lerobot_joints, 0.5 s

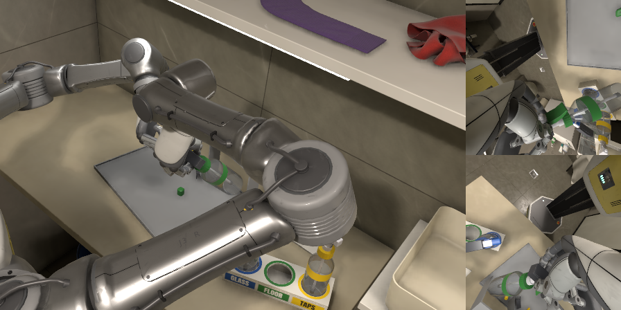R joints 110 50 -80 125 109 -66 -97, 530 11 314, 63 31 -71, -74 -3 -67, 17, tips 16 32 134, 25 65 135, 6 66 135, -11 47 60. L joints 55 52 -38 100 -59 77 6, 537 52 307, 25 -94 -23, 75 4 66, 9, tips 16 -33 135, 16 -68 137, 7 -48 68, -11 -47 60. Torso joints 715. Base. Camera 29 -606 976, 55 55 -63, 76 -65 10
{"right_j1.pos": 109.9, "right_j2.pos": 50.3, "right_j3.pos": -80.4, "right_j4.pos": 124.7, "right_j5.pos": 109.4, "right_j6.pos": -66.3, "right_j7.pos": -96.8, "right_grip.pos": 16, "right_thumb_x.pos": 15.6, "right_thumb_y.pos": 32.2, "right_thumb_z.pos": 133.9, "right_index_x.pos": 25.5, "right_index_y.pos": 65.3, "right_index_z.pos": 135.2, "right_middle_x.pos": 5.9, "right_middle_y.pos": 65.7, "right_middle_z.pos": 134.6, "right_ring_x.pos": -10.9, "right_ring_y.pos": 47.0, "right_ring_z.pos": 60.1, "left_j1.pos": 55.2, "left_j2.pos": 52.1, "left_j3.pos": -37.6, "left_j4.pos": 99.9, "left_j5.pos": -58.7, "left_j6.pos": 77.4, "left_j7.pos": 5.7, "left_grip.pos": 9, "left_thumb_x.pos": 15.6, "left_thumb_y.pos": -32.9, "left_thumb_z.pos": 134.5, "left_index_x.pos": 16.2, "left_index_y.pos": -68.2, "left_index_z.pos": 136.6, "left_middle_x.pos": 7.3, "left_middle_y.pos": -48.4, "left_middle_z.pos": 67.8, "left_ring_x.pos": -10.8, "left_ring_y.pos": -46.9, "left_ring_z.pos": 60.1, "t1.pos": 714.6, "forward.pos": 0.0, "left.pos": 0.0, "turn_left.pos": 0.0}

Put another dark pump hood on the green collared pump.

{"right_j1.pos": 110.0, "right_j2.pos": 50.3, "right_j3.pos": -80.4, "right_j4.pos": 124.7, "right_j5.pos": 109.4, "right_j6.pos": -66.5, "right_j7.pos": -96.7, "right_grip.pos": 2, "right_thumb_x.pos": 17.6, "right_thumb_y.pos": 62.3, "right_thumb_z.pos": 121.9, "right_index_x.pos": 23.3, "right_index_y.pos": 50.3, "right_index_z.pos": 129.5, "right_middle_x.pos": 5.5, "right_middle_y.pos": 51.6, "right_middle_z.pos": 128.5, "right_ring_x.pos": -10.9, "right_ring_y.pos": 47.1, "right_ring_z.pos": 60.1, "left_j1.pos": 55.1, "left_j2.pos": 52.3, "left_j3.pos": -37.4, "left_j4.pos": 99.8, "left_j5.pos": -58.5, "left_j6.pos": 77.5, "left_j7.pos": 5.5, "left_grip.pos": 18, "left_thumb_x.pos": 14.5, "left_thumb_y.pos": -25.1, "left_thumb_z.pos": 133.7, "left_index_x.pos": 16.3, "left_index_y.pos": -76.4, "left_index_z.pos": 134.9, "left_middle_x.pos": 7.3, "left_middle_y.pos": -47.9, "left_middle_z.pos": 71.3, "left_ring_x.pos": -10.8, "left_ring_y.pos": -45.4, "left_ring_z.pos": 64.1, "t1.pos": 714.6, "forward.pos": -0.1, "left.pos": 0.0, "turn_left.pos": 0.0}
